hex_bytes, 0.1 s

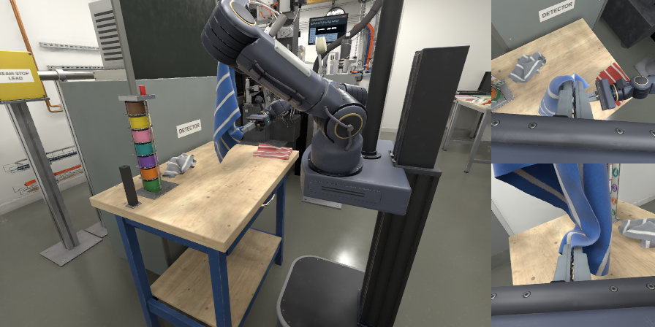R -19 234 978, -72 29 -63, -63 9 77, 2. L -66 -70 920, -24 74 63, 90 -8 43, 2. Base. Camera 1247, -1 37 93, 100 3 0

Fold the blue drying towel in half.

8237FD7BA83778B829FFF7BA7EB80785F7C575EFFC800800800
